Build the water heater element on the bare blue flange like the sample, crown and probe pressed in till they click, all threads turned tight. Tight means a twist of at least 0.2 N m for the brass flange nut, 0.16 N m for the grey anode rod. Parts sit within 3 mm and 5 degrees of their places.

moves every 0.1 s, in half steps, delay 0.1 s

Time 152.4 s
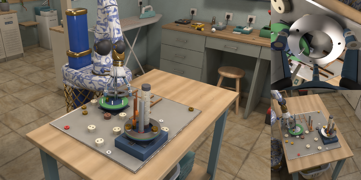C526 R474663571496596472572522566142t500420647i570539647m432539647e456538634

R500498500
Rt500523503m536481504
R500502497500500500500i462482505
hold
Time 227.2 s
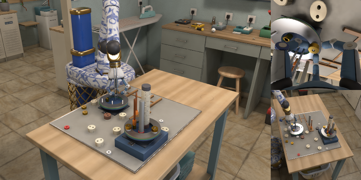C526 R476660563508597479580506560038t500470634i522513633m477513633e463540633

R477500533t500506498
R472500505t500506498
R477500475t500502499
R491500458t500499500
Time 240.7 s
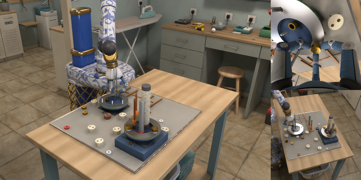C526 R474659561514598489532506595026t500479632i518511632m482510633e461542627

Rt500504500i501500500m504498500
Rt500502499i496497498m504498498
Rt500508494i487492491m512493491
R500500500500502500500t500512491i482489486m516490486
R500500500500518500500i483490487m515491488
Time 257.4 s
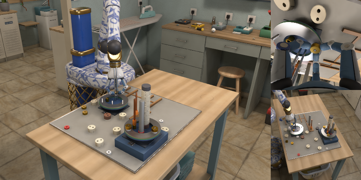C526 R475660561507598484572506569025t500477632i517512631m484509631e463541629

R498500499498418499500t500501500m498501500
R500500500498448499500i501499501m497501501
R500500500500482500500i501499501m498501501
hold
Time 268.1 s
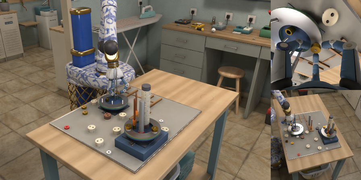C526 R475660561511598486554506584027t500479633i519511633m481511633e461541628

Rt500508493i488493490m512493490
Rt500513490i482489485m516491486
R501498498500502500500t500510494i487492491m511494493
R500496500500516500500t500512494i486491491m511493493
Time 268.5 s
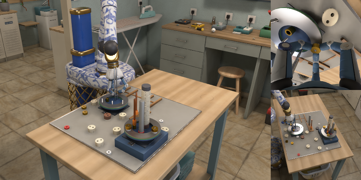C526 R475660561511598486554506584019t500481631i515509630m487508629e461541628

R500496500500528500500
R500498500500534500500t500512493i485491490m512492492
R500498500500534500500t500514491i482490487m513490490
R500498500500534500500t500515489i480489485m514488488
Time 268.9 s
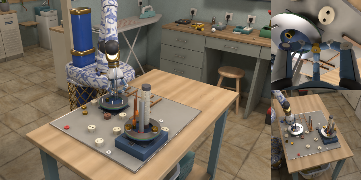C526 R475660560508598484570506571019t500481632i517508631m488510630e463541629

R499500502500536500500t500517488i478489483m515487486
R499498502500536500500
R500498503500534500500m514486487
R500498503500526500500i478490483
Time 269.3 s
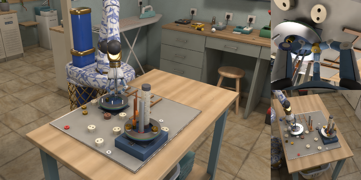C526 R475660560504598482586506551019t500482632i517508631m489510630e465541630

R500498503500516500500
R499500504502512501500
R499500504501512498500
R499498504501514498500
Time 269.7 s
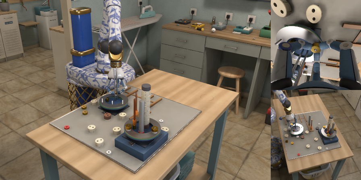C526 R475660560501598482591507540019t500481632i517507631m489510630e466541630

R499498504500514500500t500517487m513485487
R500500500500496500500
hold
hold
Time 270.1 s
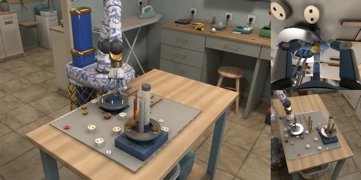C526 R474660560501598481592506539018t500481632i517508631m488509630e466541630

hold
Ri478491483m513484487
R499498502500498500500t500511493i485494491m509492493
R497498503503494500500t500502499i497499499m502498499
R496498502503486500500t500499500i501500500m500501500
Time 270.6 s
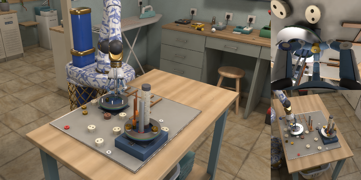C526 R474660560501598481591506540018t500481632i516508631m488509630e466541630

R496498502501474498500t500498500m499501500
R497498503501460498500t500498499i502500499m499500499
R499500502500438500500t500497499m499500499
R500500500500436500500t500495500i505503500m494502500
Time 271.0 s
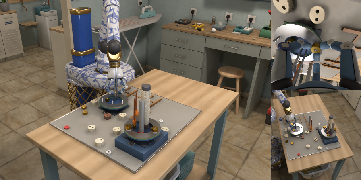C526 R474659561506598484578506562024t500479632i518509631m485511631e463541629

R500500500501464498500i505504501m492503501
Ri503503501m492503501
Rm496501501
Rm499500501
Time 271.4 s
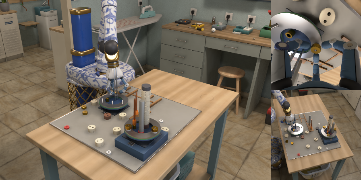C526 R474659561510598486562505578035t500474632i523512632m478513632e461541628

Rt500507500i497499501m503498501
Rt500512500i492496500m508495500
Rt500508500i492496500m508495500
Rt500501498i496498497m504497497
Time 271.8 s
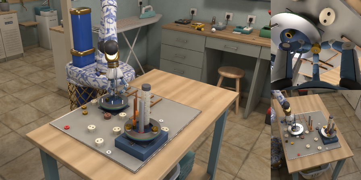C526 R474659561510598486562505578023t500481634i517510633m483510633e461541628

Rt500506493i490494491m510494491
Rt500513489i483490484m516491485
R500498500499504502500t500511492i486492489m512493490
R500496500499518502500t500511493i485492489m513493491
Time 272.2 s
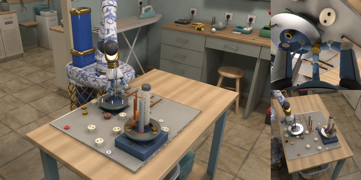C526 R474660561510599486562505578019t500482631i516509630m485508629e461541628

R500496500500532500500t500513492i483490487m515491489
R500496500500538500500t500513491i482490486m515490488
R500496503500538500500t500513491i481491485
R499496502500536500500i480493485
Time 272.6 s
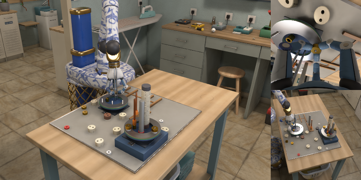C526 R474660561505598483580506559019t500482631i518505630m487510629e463541629

R499496502500536500500m514488488
R499496502500538500500
R499496502502534501500i479496485m513486488
R499496502502524501500m512484487
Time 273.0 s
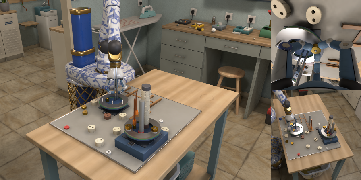C526 R474660560501598483593505537020t500482631i518504630m487512630e466541629

R500496503500516500500i478497484m512483487
R500496503500514500500
R500496503502514501500t500513490i477498484m511482487
R500500500500496500500
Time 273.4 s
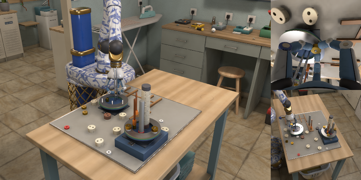C526 R474660560499598483596506527020t500482631i518504630m487512630e467541630

hold
R500498500i477499485m512482487
hold
hold
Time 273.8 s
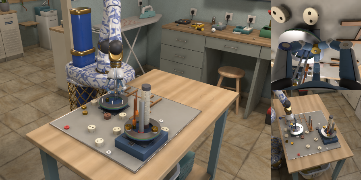C526 R474660561500598482595505531019t500482631i517506630m486511630e466541630

Rt500508495i488496492m509492493
R500496500t500502499i499497499m502498499
R500494500t500499500i502498500m500501500
R500492500t500499500i503498500m498501500
R507480501500502500500t500498499i502499499m497501500
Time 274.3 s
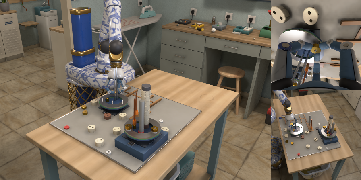C526 R474659560500598482595505531022t500481632i518508632m486512630e466541630

R520466501501506498500t500498499i502499499
R554470498503514497500
R589480491503520497500t500499501i501502501m498500501
R610494475504520495500t500499501i500503501m497499501
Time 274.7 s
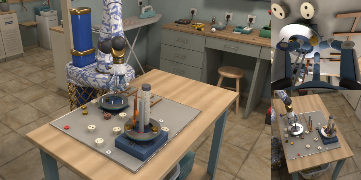C526 R482654560500599483597504524026t500478631i520507631m484513630e468541632

R616504459504520495500t500499501i500504501m497499501
R616512446504520495500t500499501i500503501m497500501
R615516440504518495500m498500501
R611518436505518494500m499500501
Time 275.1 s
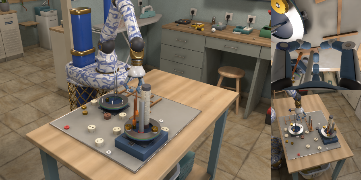C526 R507655551500599487600501509029t500477632i520511632m481512632e483550621

R607518431504520493500
R597520422502522494500
R582522412504520495500
R548524396504516495500
